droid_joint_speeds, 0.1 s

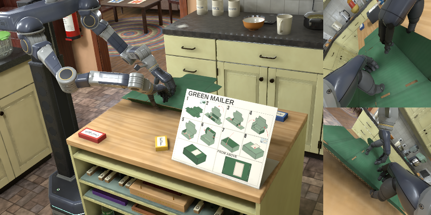R joints 13 67 -69 38 108 -65 -87, 621 -5 33, 13 22 -97, -6 98 21, 52, tips 15 19 124, 21 102 125, 4 70 125, -12 71 122, -28 90 109. L joints 28 40 -60 87 14 -76 35, 571 119 17, 0 0 -100, -100 1 0, 51, tips 14 -14 124, 21 -80 125, 4 -80 125, -12 -81 122, -27 -83 110. Torso joints 600. Base. Camera 1568 -1402 885, -49 74 -46, 85 51 -9

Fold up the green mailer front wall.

[-0.08, 0.01, 0.00, -0.10, -0.01, 0.01, -0.03, 0.48, 0.000, -0.011, 0.000, 0.000, 0.000, 0.000, 0.000, -0.016, 0.000, 0.000, -0.016, 0.000, 0.000, 0.000, 0.000, 0.00, 0.00, 0.00, 0.00, 0.00, 0.00, 0.00, 0.44, 0.010, 0.003, 0.008, 0.000, 0.000, 0.000, 0.000, 0.000, 0.000, 0.000, 0.000, 0.000, 0.000, 0.000, 0.000, 0.000, 0.000, 0.000, 0.00]
